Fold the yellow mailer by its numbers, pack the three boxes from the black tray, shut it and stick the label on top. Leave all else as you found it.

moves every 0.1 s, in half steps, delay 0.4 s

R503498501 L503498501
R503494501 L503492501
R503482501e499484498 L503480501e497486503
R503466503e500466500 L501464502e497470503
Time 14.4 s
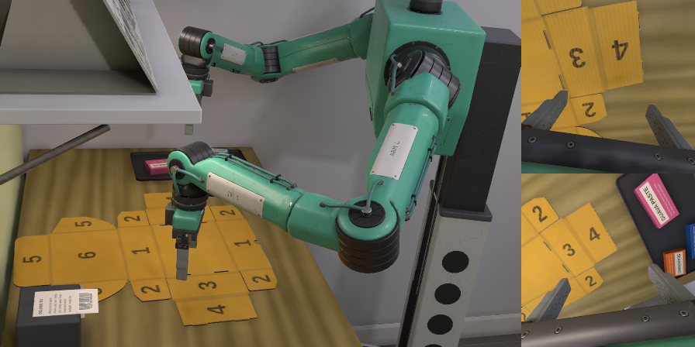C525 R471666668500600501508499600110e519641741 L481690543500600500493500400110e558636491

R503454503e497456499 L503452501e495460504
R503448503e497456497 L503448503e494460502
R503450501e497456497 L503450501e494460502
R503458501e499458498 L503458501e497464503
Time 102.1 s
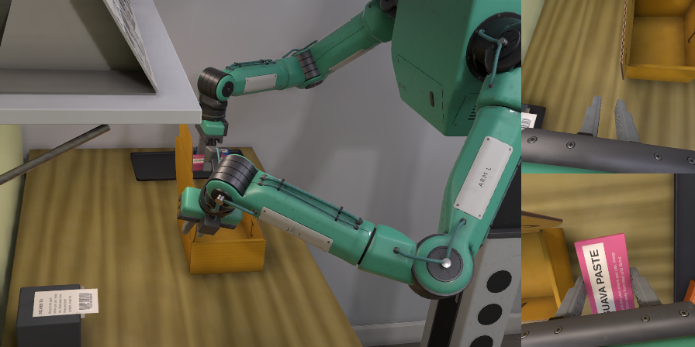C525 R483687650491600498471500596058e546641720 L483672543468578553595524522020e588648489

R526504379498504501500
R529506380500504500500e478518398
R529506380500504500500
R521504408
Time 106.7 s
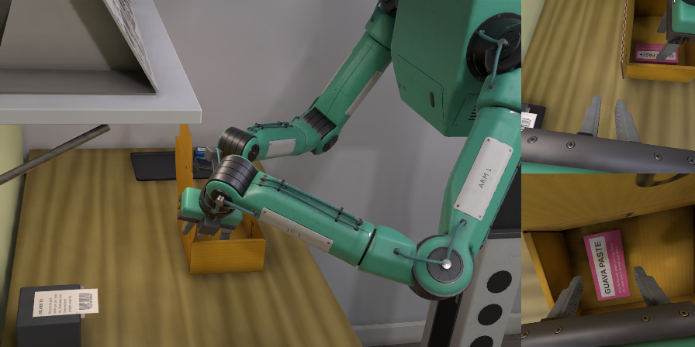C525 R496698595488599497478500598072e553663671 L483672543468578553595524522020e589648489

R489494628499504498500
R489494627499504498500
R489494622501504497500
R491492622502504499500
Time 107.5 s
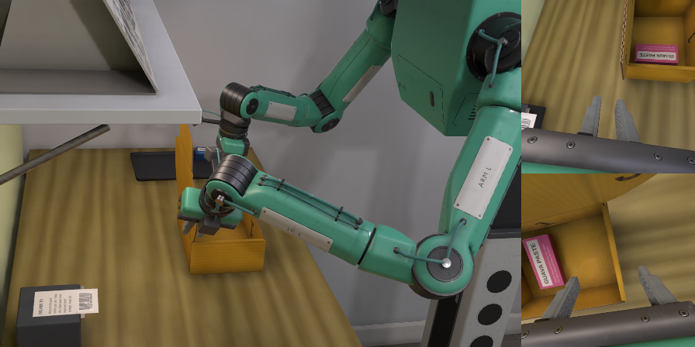C525 R493687637487599497482500598082e561657707 L483672543468578553595524522020e589648489

R498516623502504499500
R497516621502506499500
R497516621501506497500
R497518621501506497500
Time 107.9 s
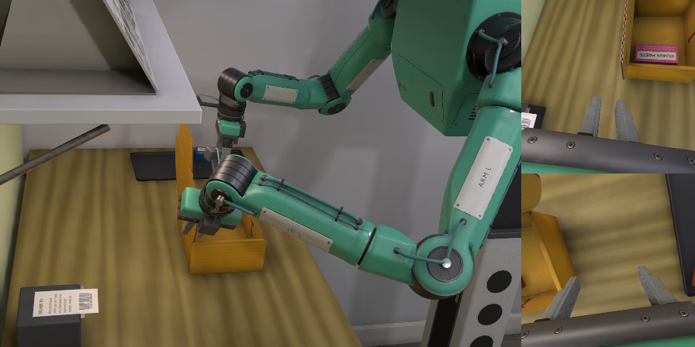C525 R491688664488599498485501599082e569649725 L483672543468578553595524522020e588648489

R498518623
R499516621500504500500
R497516621500506500500
R499516619502506499500
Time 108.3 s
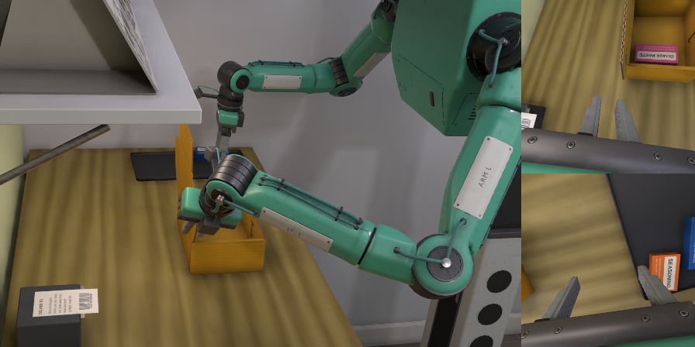C525 R490691691490599498489500599082e577640739 L483672543468578553595524522020e588648489

R499514613502506499500
R500508568
hold
R502498499502500499500
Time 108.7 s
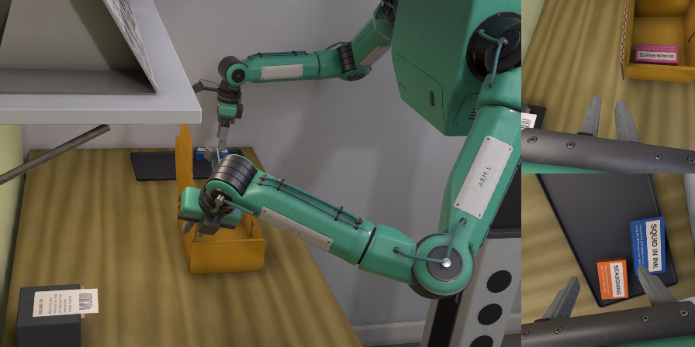C525 R489696718490600499493501600082e583632747 L483672543468578553595524522020e588648489

hold
hold
hold
hold
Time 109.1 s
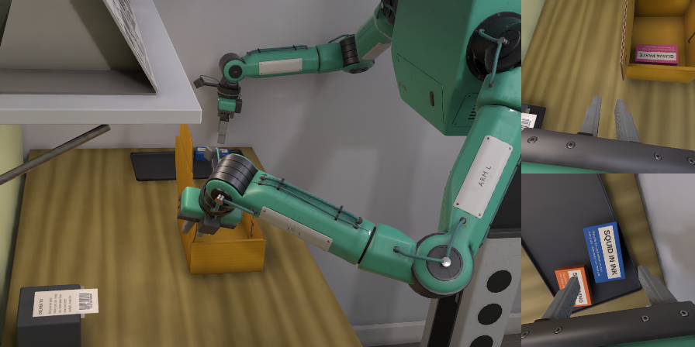C525 R488697731491600499495501600082e584630748 L483672543468579553595524522020e588648489

R505496496
R504496494
hold
hold
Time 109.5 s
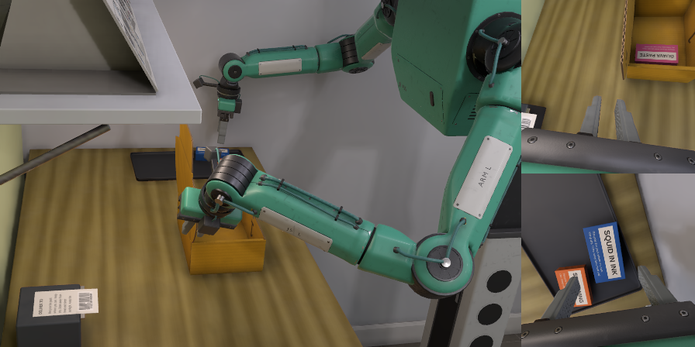C525 R488697731491600499495500600082e584630748 L483672543468579553595524522020e588648489

hold
R489512498500500500494
R476526498
R473532496
R473530496
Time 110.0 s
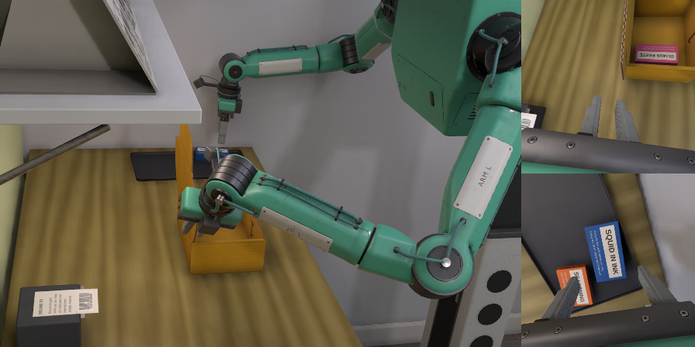C525 R488697730491600499495500600082e584630748 L483672543468579553595524522020e588648489

R484530497
R497528499
R504530499
R504528499500500500489
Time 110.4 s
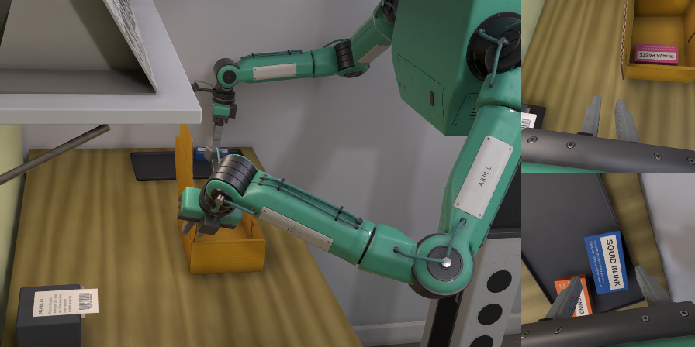C525 R483703730491600499495500600076e578634744 L482672543468579553595524522020e588648489

R502518499
R502510499
hold
hold
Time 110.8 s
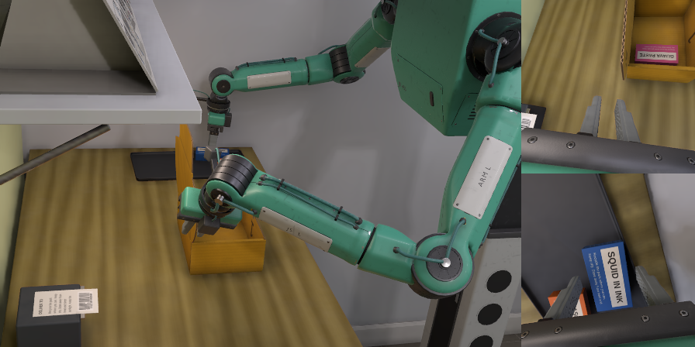C525 R482711730491600499495500600074e577637741 L483672543468578553595524522020e588648489

hold
R503500497
R503498497498500501497
hold
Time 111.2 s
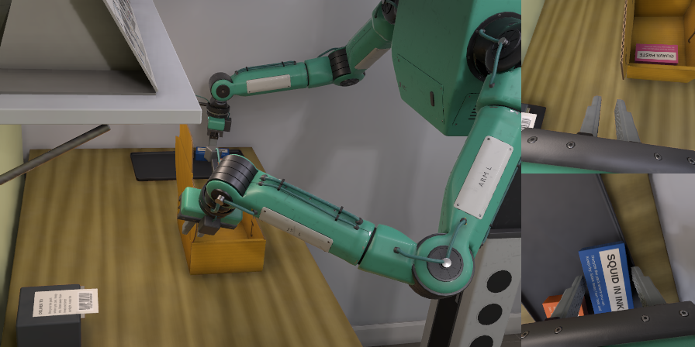C525 R482712730491600500495500600065e577638741 L483672543468578553595524522020e588648489

R503498497
R503498497500500500497
hold
R503498497498500501497
hold
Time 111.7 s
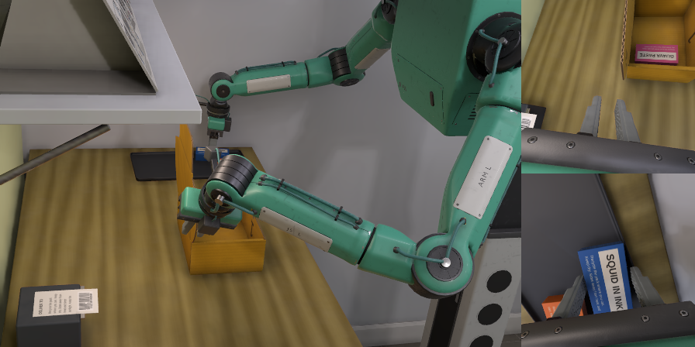C525 R482712730491600500495500600062e577638741 L482672543468579553595524522020e588648489

R502498499500500500497
R502488499
R502446499
R502406493
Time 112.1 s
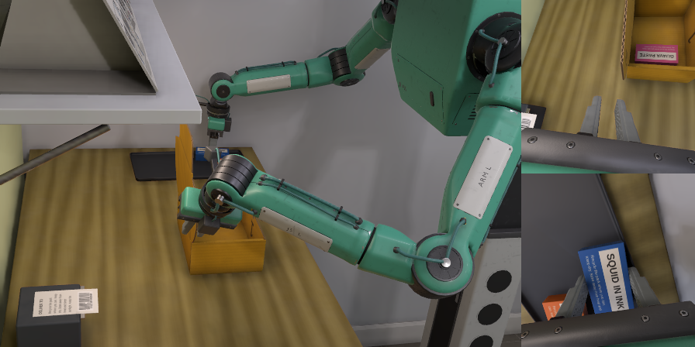C525 R482712730491600499495500600056e577638741 L482672543468579553595524522020e588648489

R507416458500496500500
R514446417500494500496
R515470391500494500509
R515478383500494500500
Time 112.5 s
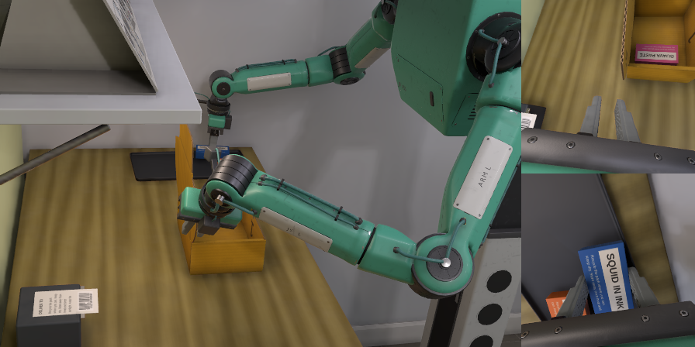C525 R481705730491600500495500600055e578634744 L482672543468579553595524522020e588648489

R515480383500494500500
R514478381498492501500
R517478382498492501500
R517480382500494500500
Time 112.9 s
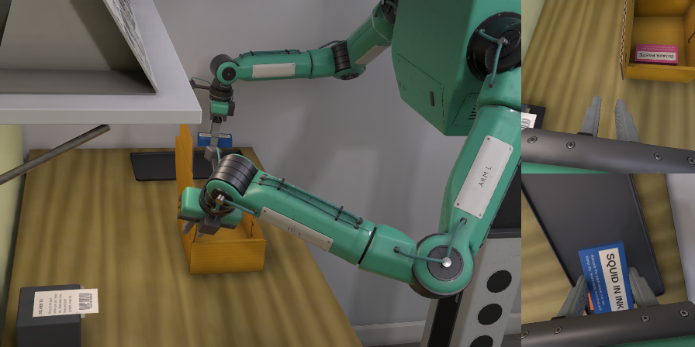C525 R484695711491600500491500600055e576636742 L483672543468579553595524522020e588648489

R517480382500494500500
R516480380500494500500
R515480383500494500500
R514484381498494501500
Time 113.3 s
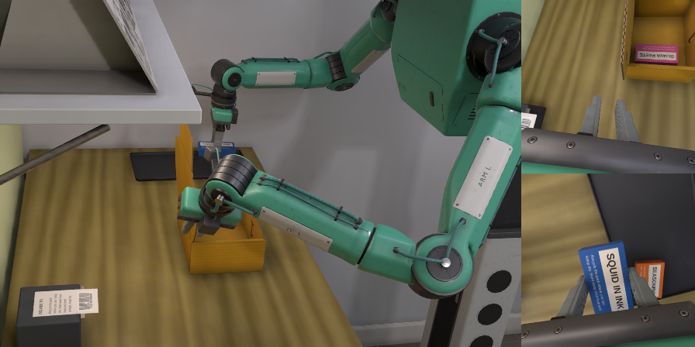C525 R487691686491600499486500599055e570644733 L483672543468579553595524522020e588648489

R508494383498494501500
R502504383
R500510382500498500500
R500510382500498500500
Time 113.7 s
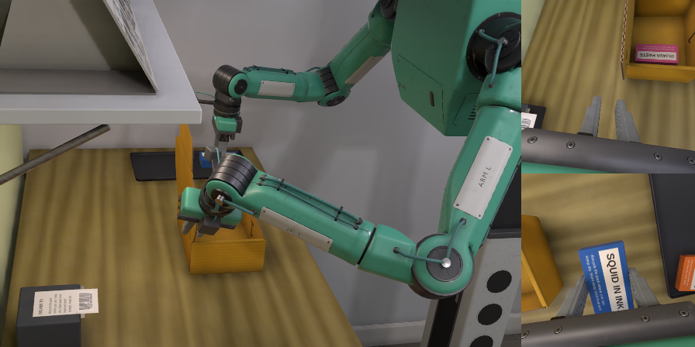C525 R490687659491600499481499598055e562651718 L483672543468579553595524522020e588648489

R499510380
R501510392498498501500
R503504435
R504500480
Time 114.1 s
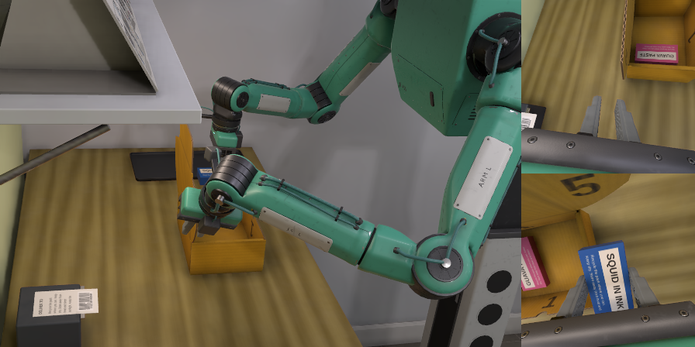C525 R490689633491600499479500598055e553658698 L483672543468579553595524522020e588648489

hold
R502498506
hold
hold
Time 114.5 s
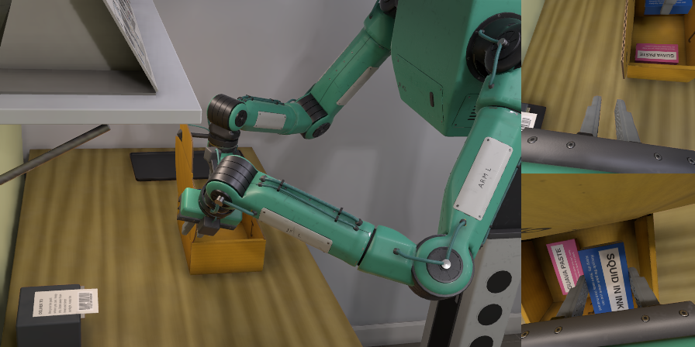C525 R489691614491600498478500598055e550659686 L483672542468578553595524522020e589648489

R501498502
hold
R501498504
hold
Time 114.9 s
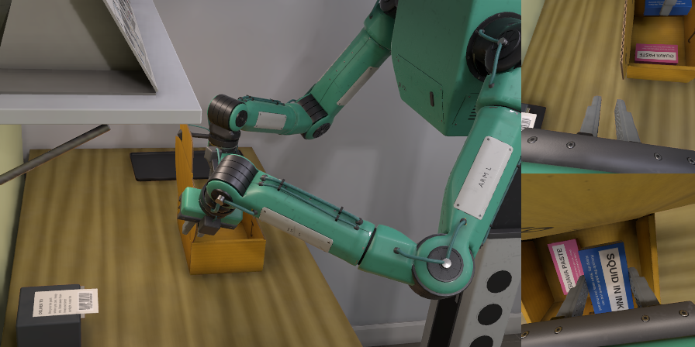C525 R490691615491600498478501598055e550659686 L483672543468578553595524522020e589648489

R501498502
hold
R502516499
R502550499
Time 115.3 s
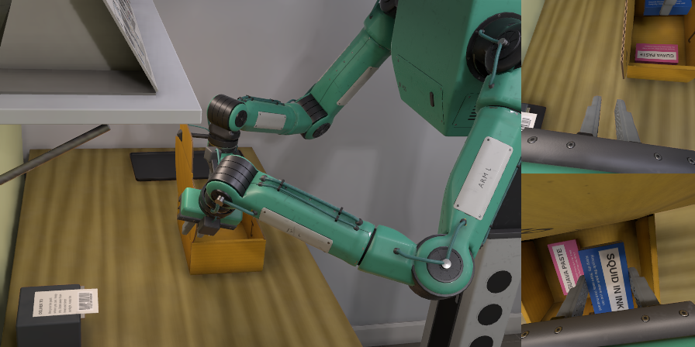C525 R489691615491600498478500598055e550659687 L483672543468578553595524522020e589648489

R502574499
R502578499501498502500
R503570501
R503554501500500500500
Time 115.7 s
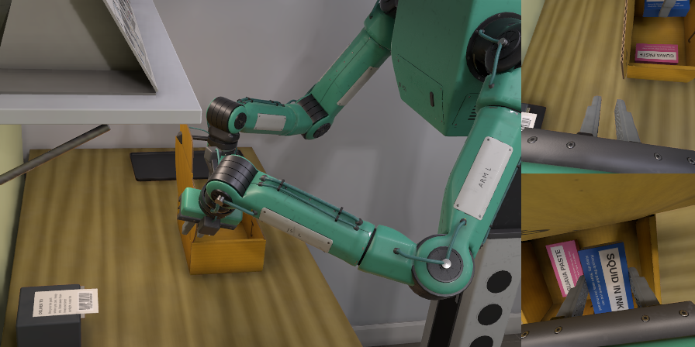C525 R489696615492600498478500598055e551660686 L483672543468578553595524522020e589648489

R503532501500500500510
R502510499500500500508
hold
hold
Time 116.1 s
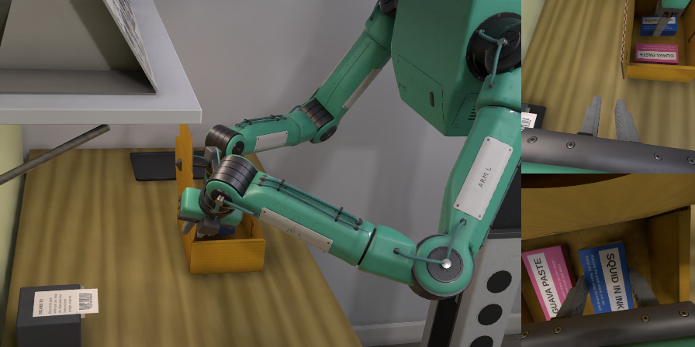C525 R489712615491600498477500597055e555662686 L483672543468578553595524522020e589648489

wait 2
R505454502499500504506
R510408503498500507500
R510392505498500507500
R511400513499502504512
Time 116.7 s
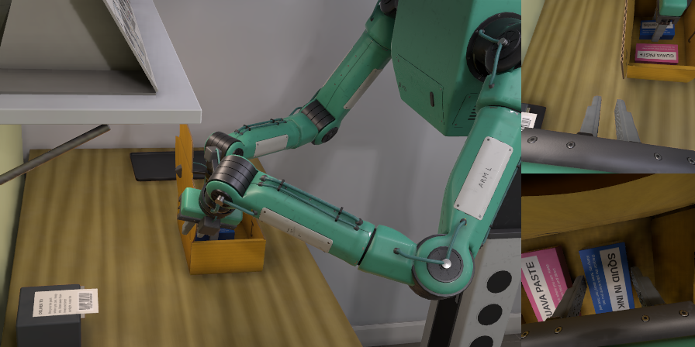C525 R489713615491600498477500597063e555662685 L483672543468578553595524522020e589648489

R511434551499504503500
R512472591500504500500
R516490613501506497500
R515492618501506497500
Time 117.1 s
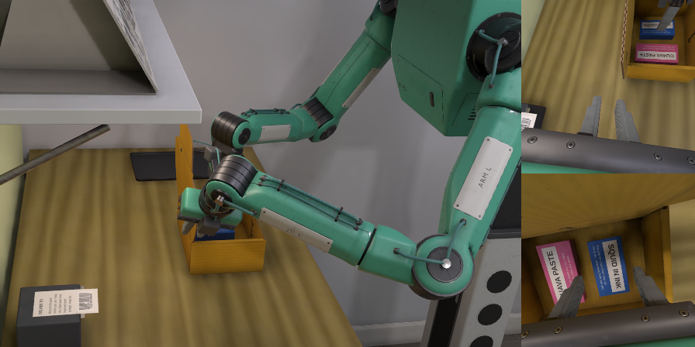C525 R491695615487599497478500597079e553661689 L483672543468578553595524522020e589648489

R514490614499506498500
R514490609499506498500
R514498609501506497500
R514508609501506497500
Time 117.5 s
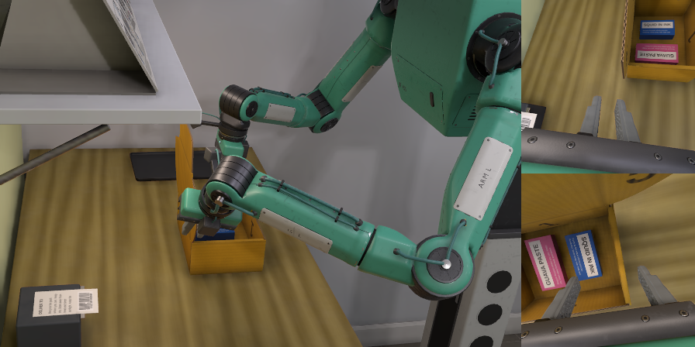C525 R493688635487599498481500598081e560658706 L483672543468578553595524522020e589648489

R515514611501508497500
R517518611502508499500
R516520609502508499500
R516520607501508497500
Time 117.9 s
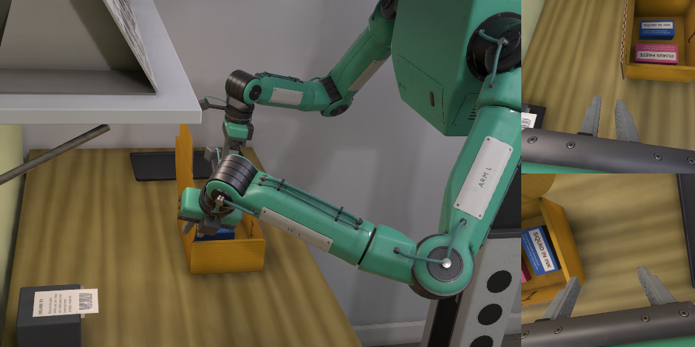C525 R496687659488599498486500599081e571651724 L483672543468578553595524522020e588648489

R516520609499508498500
R516522609499508498500
R516520609501508497500
R515518600502508499500
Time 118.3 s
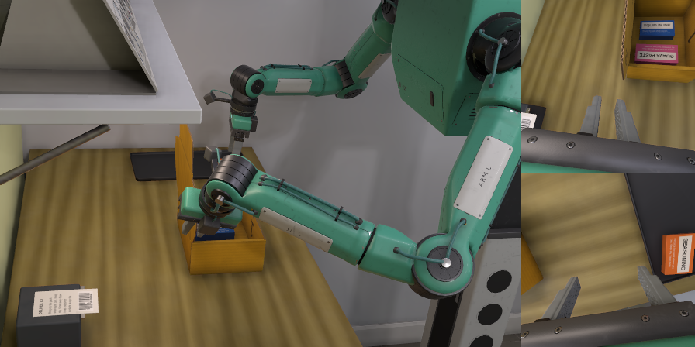C525 R499691683489599499491500600081e582641739 L483672543468578553595524522020e588648489

R510510560
R505502520502502499500
hold
hold
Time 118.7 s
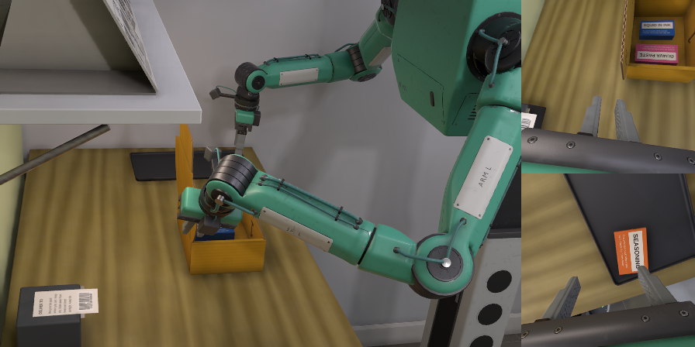C525 R502696707491600499497500600081e592631748 L483672543468578553595524522020e588648489

hold
hold
R506498498
hold
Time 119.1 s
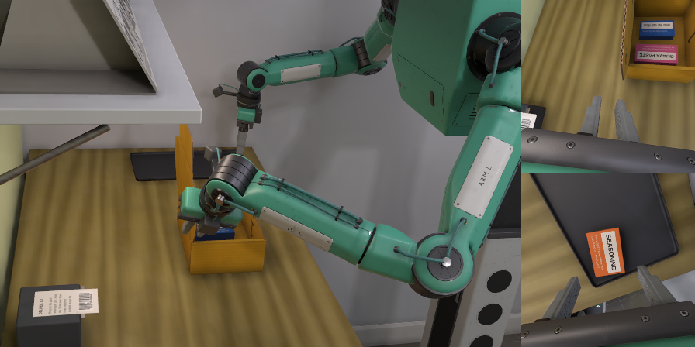C525 R503697712491600500499500600081e593631749 L482672543468579553595524522020e588648489

hold
R503496497
hold
hold
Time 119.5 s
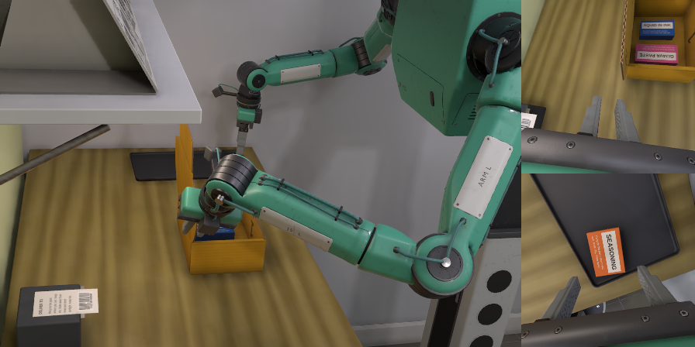C525 R503697712491600500499500600081e593631749 L483672543468579553595524522020e588648489

R490518501500500500495
R477538501
R470544500
R472544499
